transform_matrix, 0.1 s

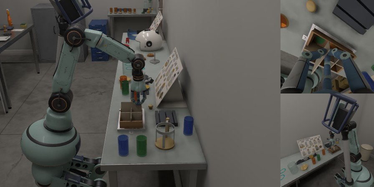R 401 0 103, 0 3 -100, -6 -100 -3, 0, tips 0 -9 146, 5 4 146, -6 4 145. Base. Camera 291 -1430 878, 8 89 -45, 100 -9 -1
matrix: 0.998 -0.057 -0.002 0.401 -0.057 -0.998 0.032 0.000 -0.003 -0.032 -0.999 0.103; gripper: 0.000; thumb: 0.000 -0.009 0.146; index: 0.005 0.004 0.146; middle: -0.006 0.004 0.145
base: 0.000 0.000 0.000

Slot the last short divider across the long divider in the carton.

matrix: 0.998 -0.057 -0.002 0.401 -0.057 -0.998 0.032 0.000 -0.003 -0.032 -0.999 0.088; gripper: 0.015; thumb: 0.000 0.008 0.135; index: -0.017 -0.010 0.129; middle: 0.016 -0.009 0.129
